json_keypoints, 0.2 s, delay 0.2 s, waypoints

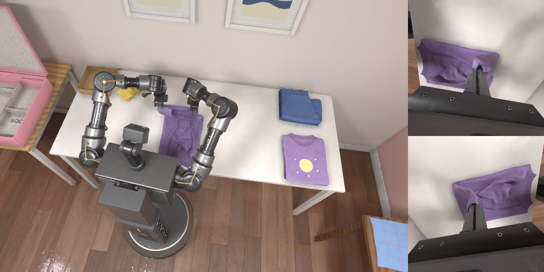R 534 -159 1032, 0 0 -100, -99 -10 0, 2. L 510 46 1032, 0 0 -100, 99 11 0, 4. Base. Camera -343 -362 2344, 48 7 -88, 22 -97 4
{"right": {"points": [533.6, -159.2, 1152.2, 545.1, -158.0, 1032.2, 522.7, -160.3, 1032.1]}, "left": {"points": [509.9, 46.4, 1151.6, 521.8, 47.6, 1031.6, 498.2, 44.9, 1031.6]}, "base": [0.0, 0.0, 0.000]}

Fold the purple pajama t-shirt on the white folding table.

{"right": {"points": [536.3, -159.2, 1150.7, 547.7, -158.6, 1030.6, 524.1, -161.2, 1030.7]}, "left": {"points": [512.1, 46.7, 1150.2, 521.7, 47.9, 1030.1, 501.4, 45.6, 1030.2]}, "base": [-80.0, -0.1, 0.001]}
